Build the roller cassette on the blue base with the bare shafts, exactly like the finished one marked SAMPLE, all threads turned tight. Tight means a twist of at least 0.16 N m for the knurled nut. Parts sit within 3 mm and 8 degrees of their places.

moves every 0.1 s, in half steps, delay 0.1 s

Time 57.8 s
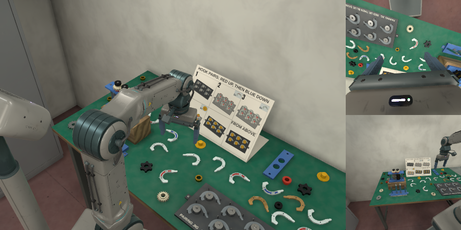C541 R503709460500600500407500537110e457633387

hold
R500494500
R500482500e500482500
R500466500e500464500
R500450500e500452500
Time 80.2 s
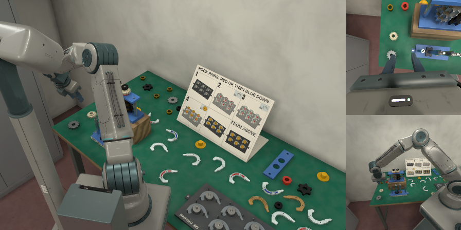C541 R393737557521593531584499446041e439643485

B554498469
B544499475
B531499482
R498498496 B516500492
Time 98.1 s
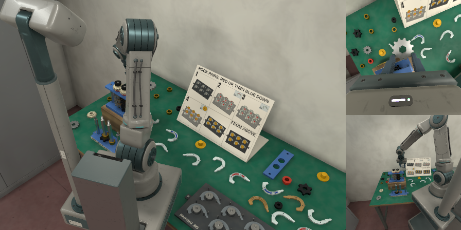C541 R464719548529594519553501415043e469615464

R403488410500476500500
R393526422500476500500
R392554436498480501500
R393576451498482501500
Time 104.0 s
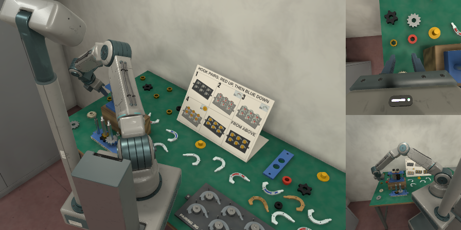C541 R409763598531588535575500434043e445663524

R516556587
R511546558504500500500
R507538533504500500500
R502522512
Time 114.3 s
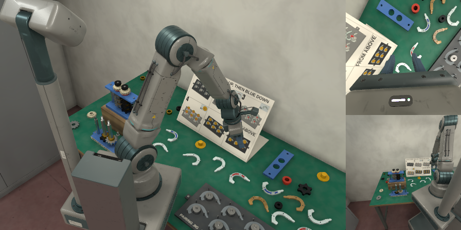C541 R573750488534594496490500401045e505624466

R617550447502524504500
R615548448501524502500
R614548446501522502500
R614548446502522504500
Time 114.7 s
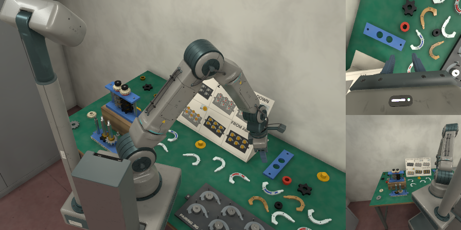C541 R593759478531595492475500403045e520633465

R614550446502522504500
R615548448502522504500
R604546452501520502500
R590542460501518502500
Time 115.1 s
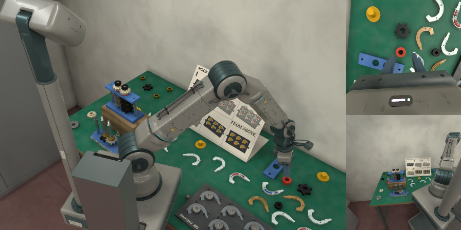C541 R618770466526596488459500409045e542651457

R559538475500512500500
R534532488500506500500
R514520497
hold
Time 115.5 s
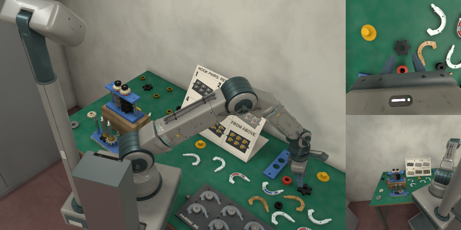C541 R626776462524596487454499411045e548660455

hold
hold
hold
R498514501
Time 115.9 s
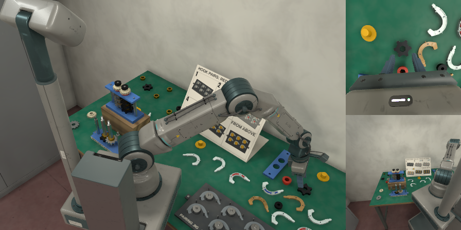C541 R627776462524596487454500411045e548661455

R496528502
R496540505
R497540504
R496534502
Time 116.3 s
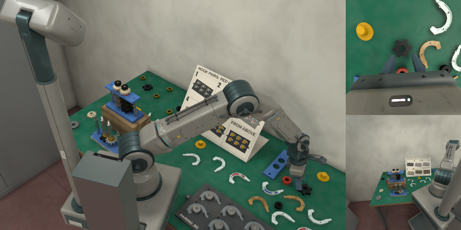C541 R626782462524596487454500411045e549664456

R498526501
R500514500
hold
hold
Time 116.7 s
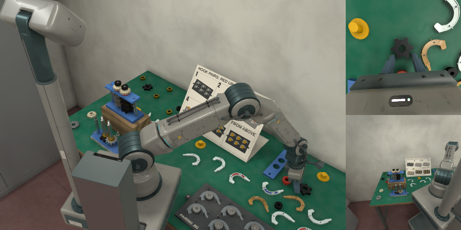C541 R626787463524596487454500411045e551667457

R500498500502500499460
R500500500502500499460
R500502500500500500466
hold
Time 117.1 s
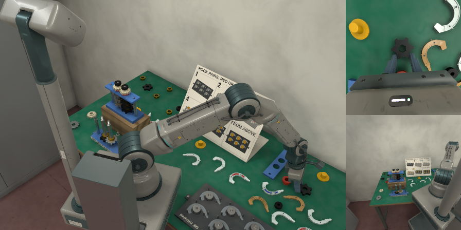C541 R626786462525596488454500411034e551667457

hold
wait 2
R499500503
hold
hold
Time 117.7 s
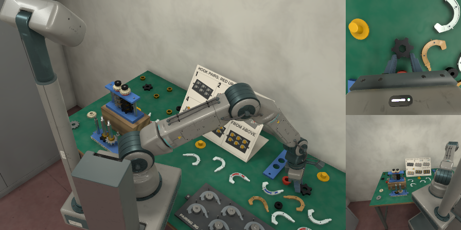C541 R626787463525596487454500411034e551667457

hold
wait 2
Re496500518
Re494500531
R500502500e493502533
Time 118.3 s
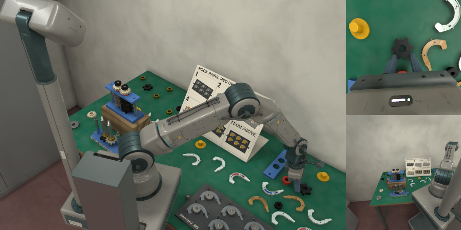C541 R626787463525596488454500411034e551667458

R499494498e493496524
R496472497e487480514
R486446503500498500500
R451424515500492500500
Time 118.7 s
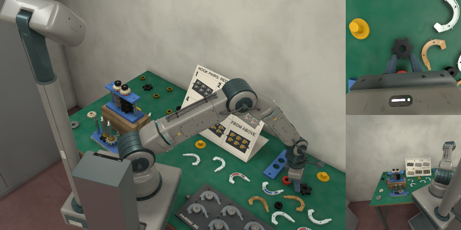C541 R626783463525596488455500411034e548663463

R419416526499484498500
R396416532499482498500
R389420535500480500500
R388422536501480502500
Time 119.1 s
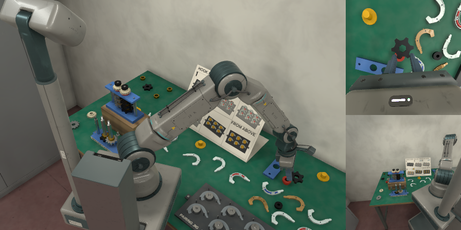C541 R610768468527596490464500407034e533644464

R388420534499480503500
R388420532498480501500
R388422534500480500500
R387422535500480500500
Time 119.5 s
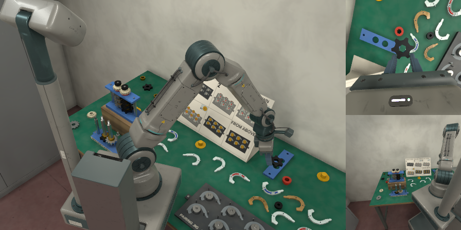C541 R590754474527596493475500403034e518631463

R387422535499480503500
R387422535499480503500
R389422535500482500500
R389422535500480500500
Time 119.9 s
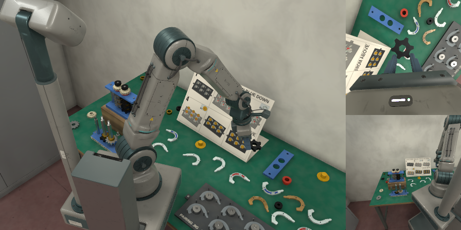C541 R568738481528596497489500401034e496619457

R388422536500480500500
R385424536501480502500
R385426536500480500500
R381434538498478501500
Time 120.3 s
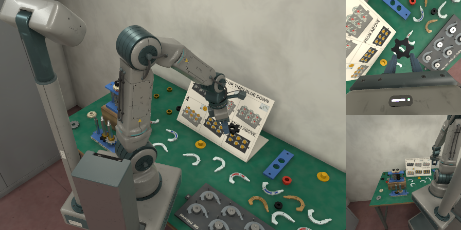C541 R546723488528596501502500400034e472613447

R378446539498478501500
R372462541499478503500
R369474540501476502500
R366492542501476502500
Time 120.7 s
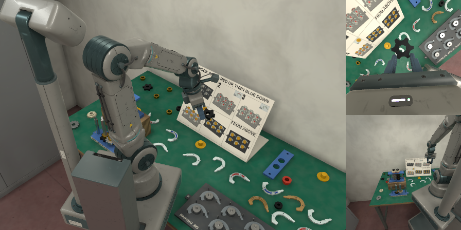C541 R522712495528596504517500401034e455614435

R366506542500476500500
R368522543500476500500
R368530543501476502500
R370536542499478503500
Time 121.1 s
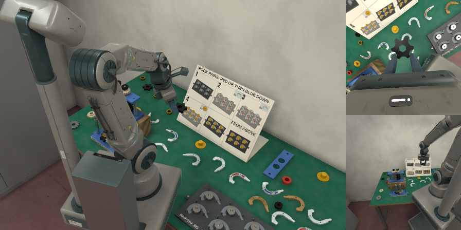C541 R492714505527596510535500406034e449615426

R370538542499478503500
R370540542501478502500e520492544
R368540543501476502500e524492560
R367538541501476502500e538490582
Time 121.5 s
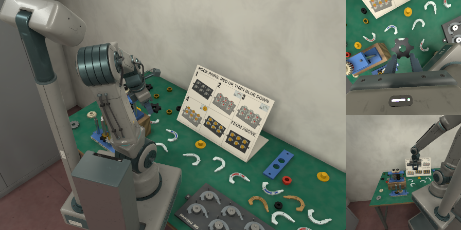C541 R470720512525596513547500412034e452614431

R367538541499476503500e561492612
R367538541499476503500e573502642
R366540542501476502500e563520666
R366538543501478502500e537538667
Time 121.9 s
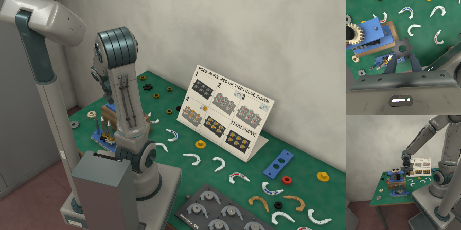C541 R441729520522596517562499422034e466614461

R371542539501478502500
R388548534501482502500
R413552525501486502500
R453550514500492500500
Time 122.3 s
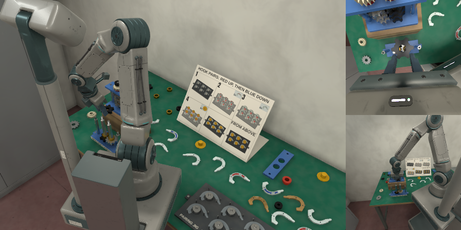C541 R417738528520596520572500431034e463624488

R482540505
R500520500
R503506501
hold
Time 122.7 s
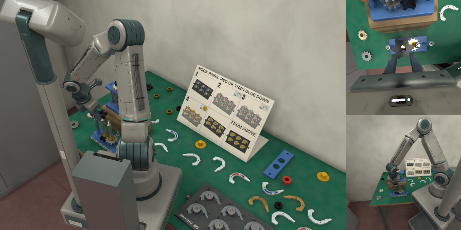C541 R413745529519596520574499433034e461627493

hold
R503512501
R504526503501500502500
R502536504
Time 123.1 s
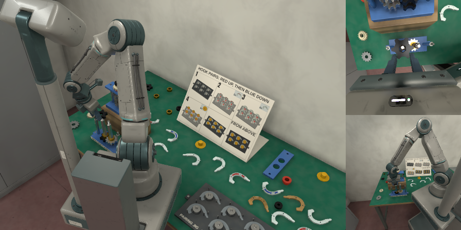C541 R414747529519596520574500432034e460628495

R502536504
R500540500
R502548499
R500566500
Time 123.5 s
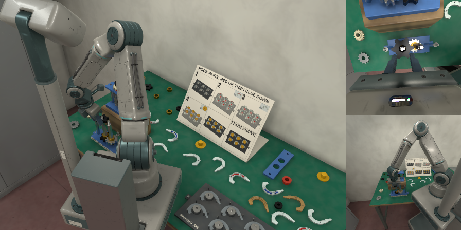C541 R414753530518596520574500432034e459631498

R500576500
R501574502
R500562500
R500546500
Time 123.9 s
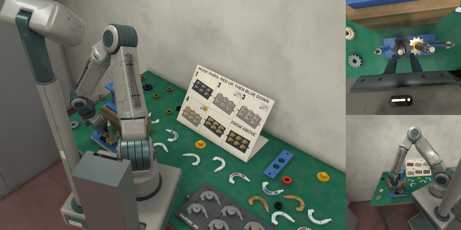C541 R414768530518596520574500432034e453639507

R500532500
hold
hold
R501500502
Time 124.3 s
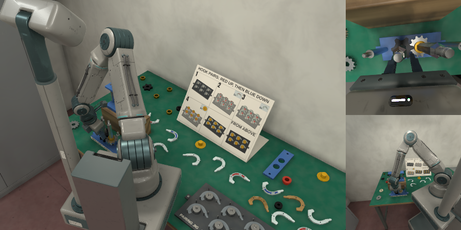C541 R414775530518596521574500432034e449644511

hold
R500500500
R500500500500500500510
R500500500500500500507
hold
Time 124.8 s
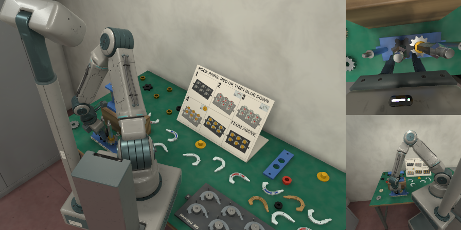C541 R414775530518596520574500432044e449644511

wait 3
R500478500e514488492
R500450500e526470477
R500416500e537450455
R500396500
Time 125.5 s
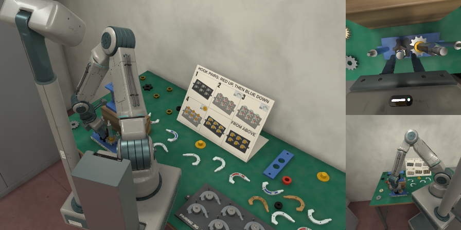C541 R414770530518596520574500432041e452641509

R501386502
R504382503
R508382511
R517382523501500497500
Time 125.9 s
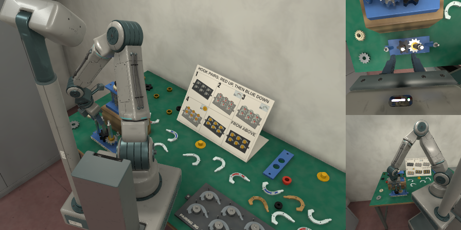C541 R414749530518596521574501432041e460629495

R529388541
R541396555503498496500
R555406570503498496500
R563414582504498495500
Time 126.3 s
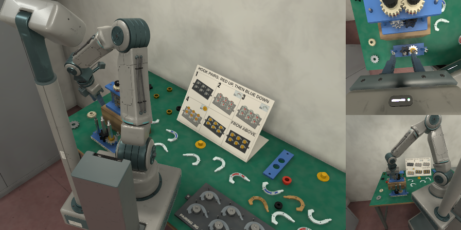C541 R419726537519596522574500433041e467621481

R569428592504498495500e531500499
R573446597504498495500
R579472603504498495500
R580496604507498496500
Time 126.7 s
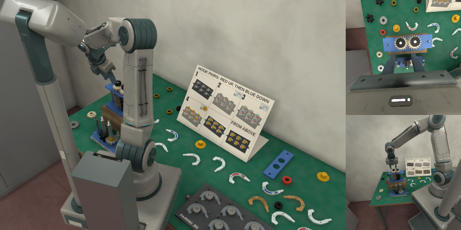C541 R432711554522595524575500434041e473620479

R577524604507498496500
R574546598506498494500
R569568592506498494500
R564578588507498496500
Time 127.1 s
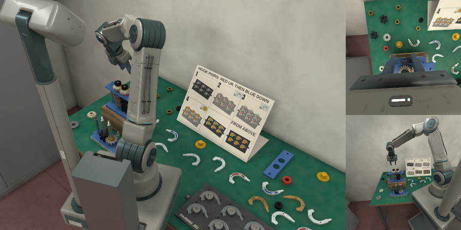C541 R448714575524593528576500435041e479626490

R561584583507498496500
R561584583507498496500e527562570
R562586584505498497500
R562586584505498497500
